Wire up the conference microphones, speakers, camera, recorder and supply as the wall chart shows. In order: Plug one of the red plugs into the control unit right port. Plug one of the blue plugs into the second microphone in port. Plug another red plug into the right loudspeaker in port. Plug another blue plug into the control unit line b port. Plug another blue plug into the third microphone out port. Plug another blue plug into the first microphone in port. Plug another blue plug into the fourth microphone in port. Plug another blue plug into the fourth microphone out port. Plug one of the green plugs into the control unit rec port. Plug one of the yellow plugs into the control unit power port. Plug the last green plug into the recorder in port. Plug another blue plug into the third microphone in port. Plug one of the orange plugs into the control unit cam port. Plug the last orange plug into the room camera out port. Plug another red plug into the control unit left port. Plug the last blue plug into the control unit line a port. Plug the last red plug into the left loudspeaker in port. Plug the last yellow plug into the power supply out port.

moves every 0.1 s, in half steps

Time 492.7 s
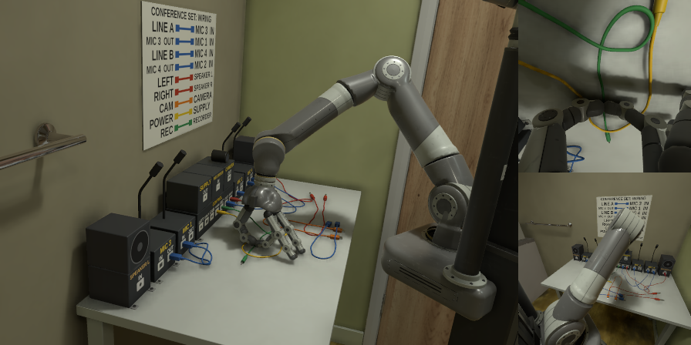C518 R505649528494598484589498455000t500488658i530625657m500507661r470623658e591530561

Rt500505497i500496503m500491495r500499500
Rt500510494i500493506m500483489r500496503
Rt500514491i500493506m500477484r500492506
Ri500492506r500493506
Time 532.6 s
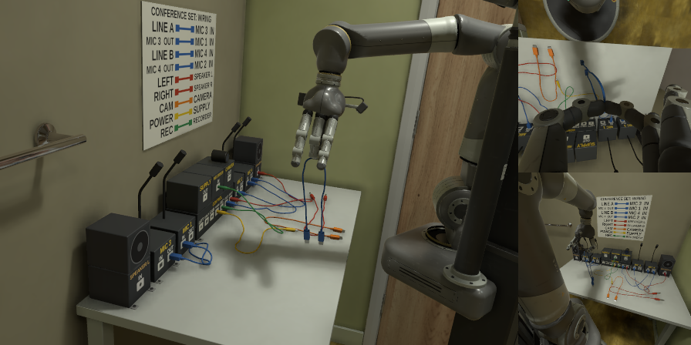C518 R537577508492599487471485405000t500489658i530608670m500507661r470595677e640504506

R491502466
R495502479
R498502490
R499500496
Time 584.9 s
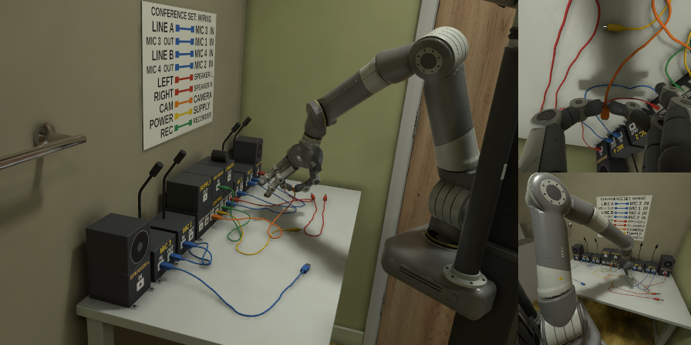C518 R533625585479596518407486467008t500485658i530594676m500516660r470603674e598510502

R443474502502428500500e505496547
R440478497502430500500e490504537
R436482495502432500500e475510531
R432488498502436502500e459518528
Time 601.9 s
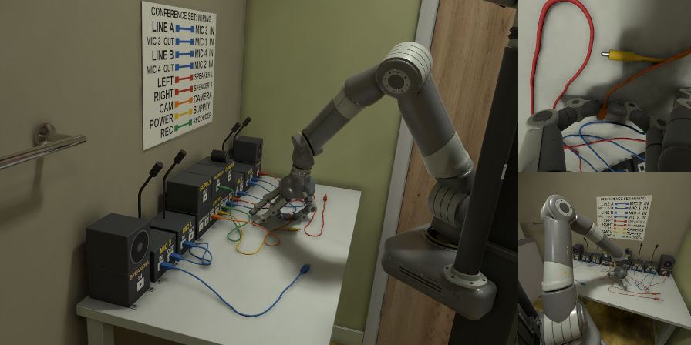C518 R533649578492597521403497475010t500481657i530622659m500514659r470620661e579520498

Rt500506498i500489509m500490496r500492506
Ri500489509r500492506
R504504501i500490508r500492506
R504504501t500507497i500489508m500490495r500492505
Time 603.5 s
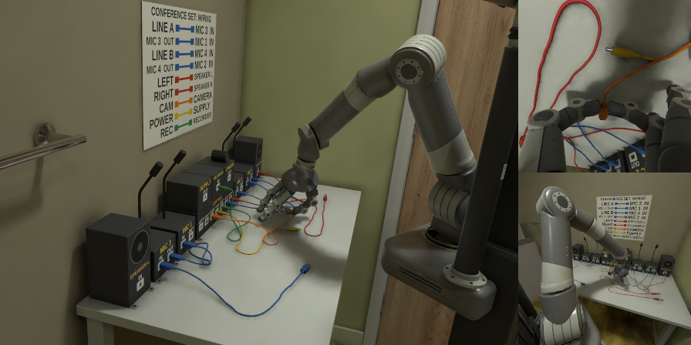C518 R533643578484597518406491466009t500482658i530608670m500514660r470595676e587515501

R502470498494480515500m500490495
R500480500497486510500i500494503m500489494
R498492500497492506500t500507497
R500498500t500506497i500495502m500490495
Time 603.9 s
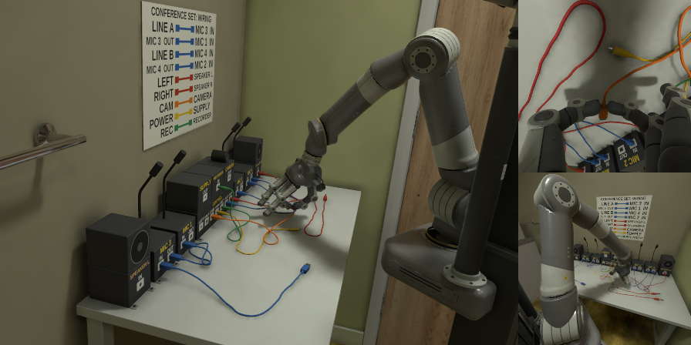C518 R533639578475596514411483458008t500482658i530601674m500514660r470594676e597510507

Rt500504498i500495502m500494497
Rr500502499
Ri500499500r500503499
R498498500t500505497i500501499m500492495r500504498
R496496501500498500500t500506497i500501500m500490495r500502499
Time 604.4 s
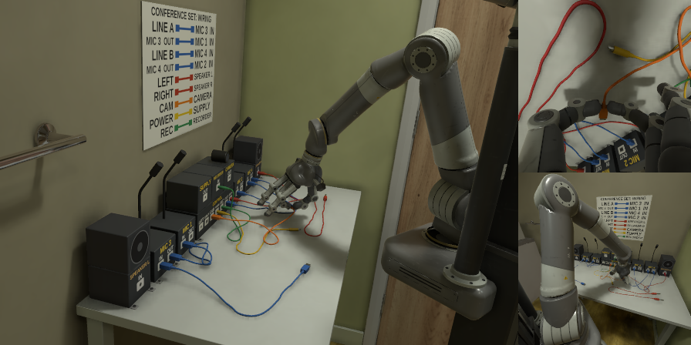C518 R533639578475596513411483458008t500482658i530597675m500514661r470597675e597510507

R491492503500492500500i500499501r500499500
R483484504502484498500i500497501m500489494r500498501
R471472506502474498500t500507496i500497501r500498501
R460462508502464498500t500508496m500487493
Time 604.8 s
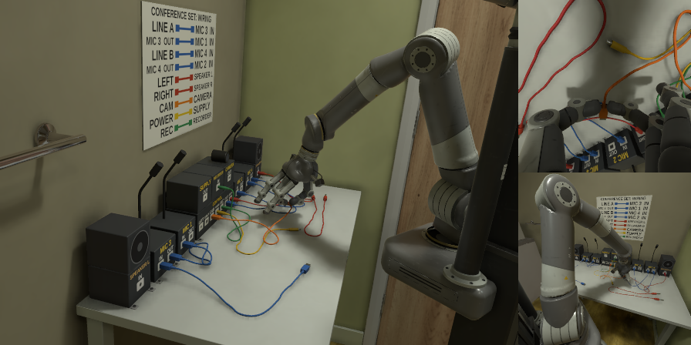C518 R529635578475596511417484447008t500482658i530595676m500514661r470596675e597510509

R452454513502456500500t500509495m500485492
R446450512502448500500t500511494m500484490
R439450513502446498500t500512493m500482489e471514520
R433456514502448498500t500513492m500480487e459520518
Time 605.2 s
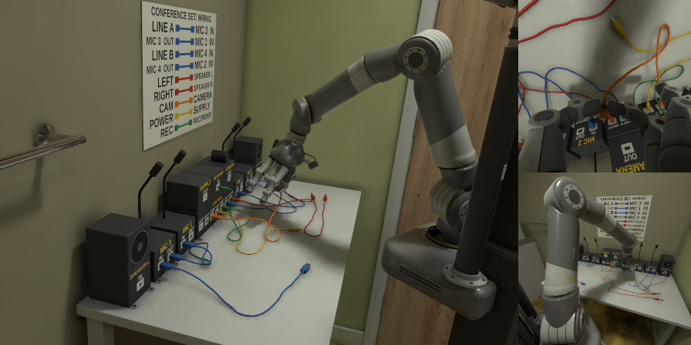C518 R517624581473596503442486419008t500482658i530595676m500514661r470595676e593512513

R429470514502454500500t500514492m500479487
R431484518502462500500i500499501r500499500
R435494517502472500500
R441500513502482502500
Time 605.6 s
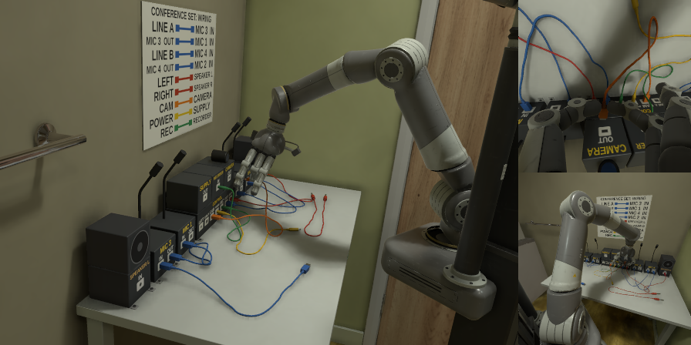C518 R502620584474597497469488406008t500483658i530595676m500514661r470594676e582518519

R456502512502490502500
R468504509500496502500t500512493m500480488r500500501
R481504505t500511493i500499500m500482489r500499501
R491502503t500509494m500485491
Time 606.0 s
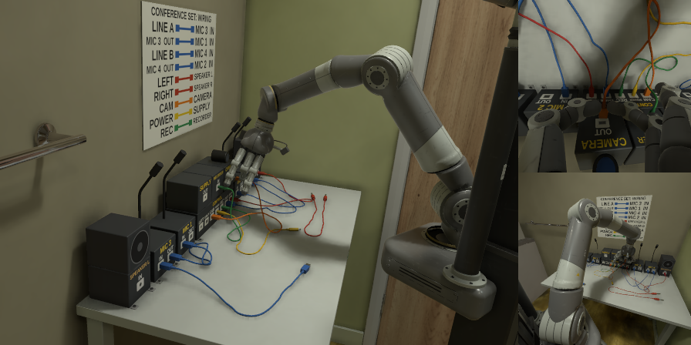C518 R494620587474596495474488404008t500483658i530594677m500514661r470595676e577522522

R496502501502500500500t500510494m500483490
Rt500512493i500501500m500481488r500499500
Rt500513492m500479487
Rm500478486
hold
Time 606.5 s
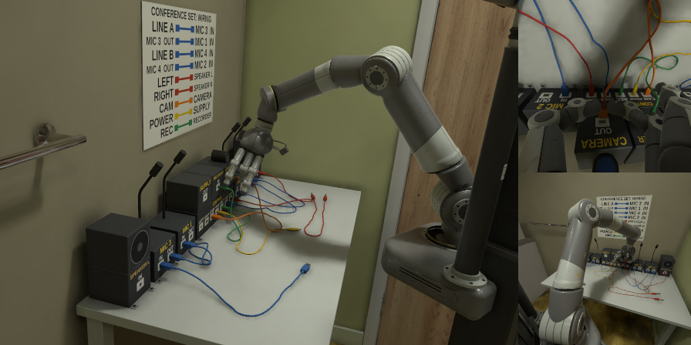C518 R494620587473596495474488404008t500483658i530594677m500514661r470595676e577522522

Rr500500501
hold
hold
R498502500
R494502499502502500500
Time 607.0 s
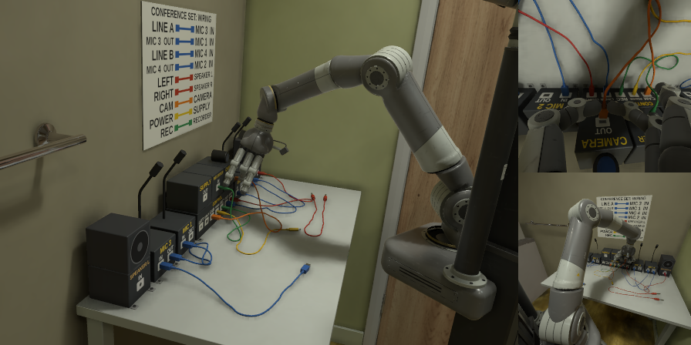C518 R493620587473596495474488404008t500483658i530594677m500514661r470595676e577522522

R490504501
R488504502502502500500
R487504504
R490504502502500498500
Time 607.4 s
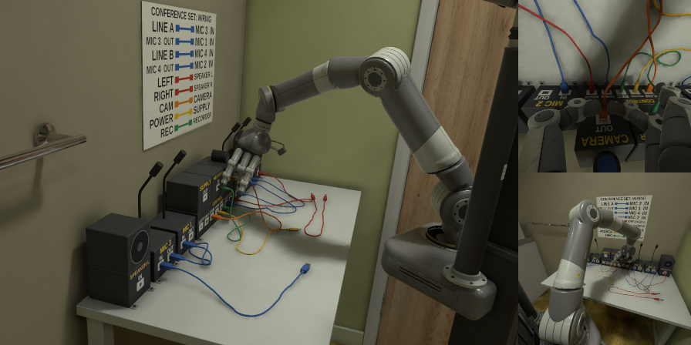C518 R491620588472596495474488404008t500483658i530594677m500514661r470597676e576523523

R491502503502498498500
R491502503502498500500
R493504503502498500500
R494502501
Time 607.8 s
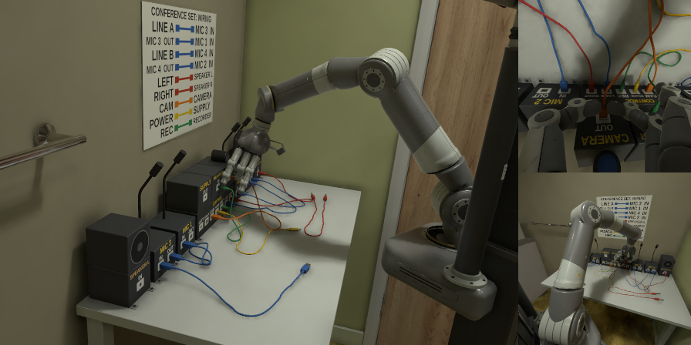C518 R491621588472596495477488404008t500483658i530594677m500514661r470597676e575524524

R494502501
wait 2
R494502501502500498500t500518488i500501499m500471479r500499500
R492502499t500520486m500469477
R488502500502494498500t500521486m500468476e488508496
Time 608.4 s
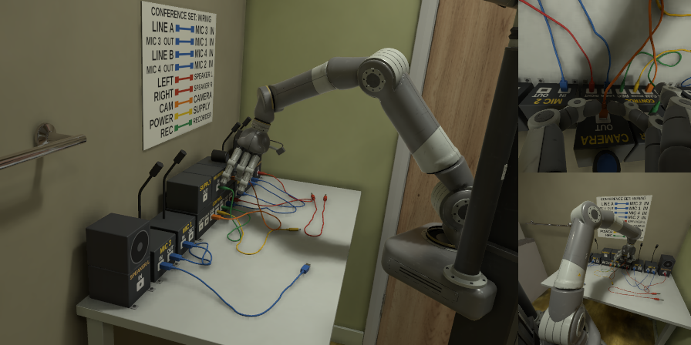C518 R491620588472596495477488403008t500483658i530595676m500514661r470597676e575524524

R484502500502488500500r500498501e486512502
R478502501500490500500i500499500
R473502502500494500500
R467502503
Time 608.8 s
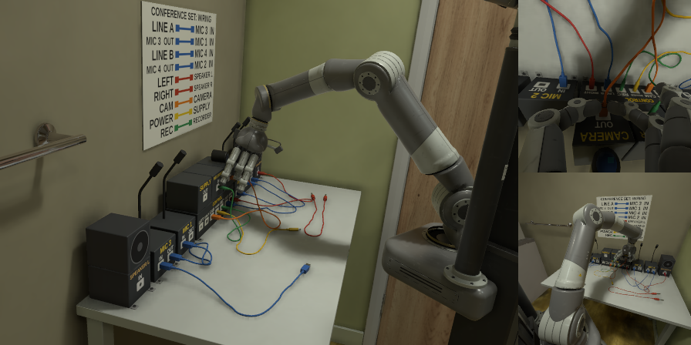C518 R488620589472596493483488402008t500483658i530594676m500515661r470596676e573526525

R465502503
R465500505502498500500
R465502505
R469502503
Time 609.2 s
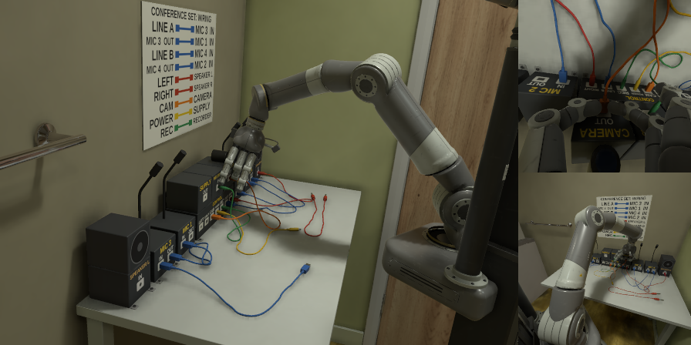C518 R487620589473596492487488402009t500483658i530594676m500515661r470596676e571528527

R471504502
hold
hold
R478504501500508500500t500511494m500481490r500499500
R482504499500506500500t500499500m500499500r500500501
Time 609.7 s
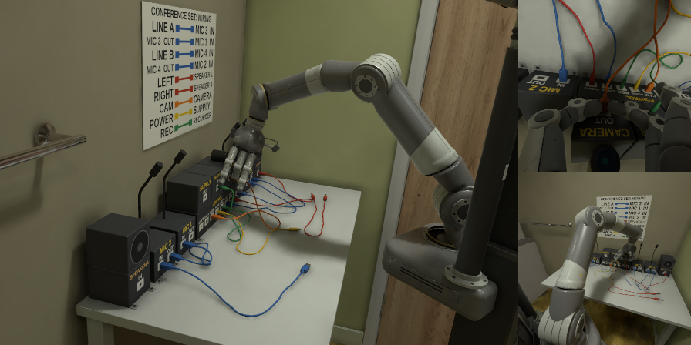C518 R486620590473596492488489401009t500483658i530594676m500515661r470596676e571528527

R490502499500504500500t500498500m500501500r500501500
R500502498500504500500t500497500m500503500r500501500
R509504495t500497500
R515504494500506502500t500499500i500502499m500503500r500502499
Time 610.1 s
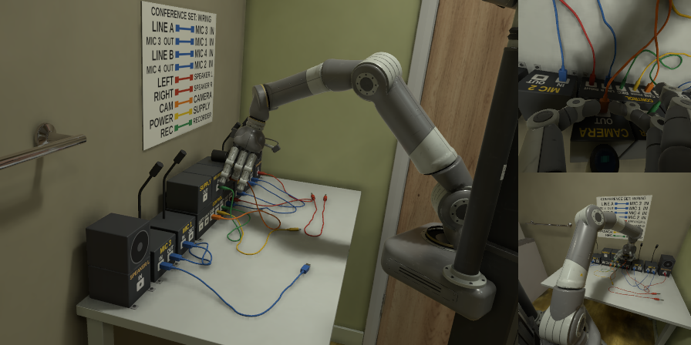C518 R487620589472596492489489401013t500481658i530594676m500517661r470596676e573526527

R515508492497510508500i500504498r500503498
R514510490494512511500m500501500r500504498
R509508491497510510500r500504497
R505504495499506508500
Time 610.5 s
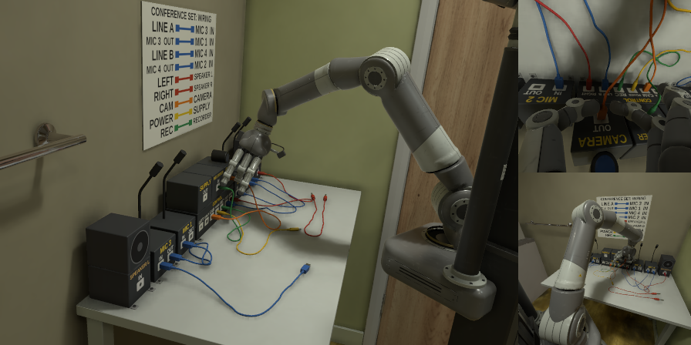C518 R490622587465593492482485403015t500480658i530597674m500518661r470600674e577523526

Rr500501499
hold
Rr500499501
hold
Ri500527483m500494499r500524484
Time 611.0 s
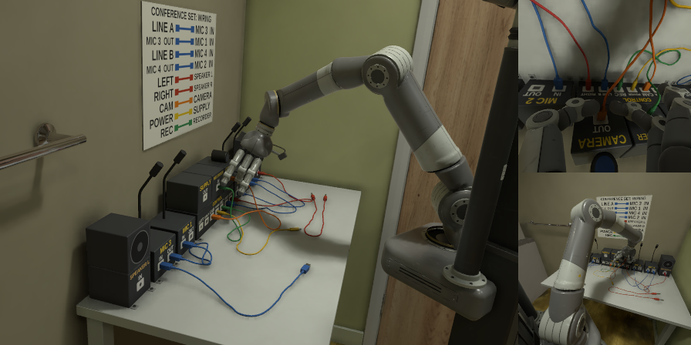C518 R490622587463593492482484403015t500480658i530598674m500518661r470600674e578522525

R500500498m500493499
hold
Rm500494499
R500500500m500494499
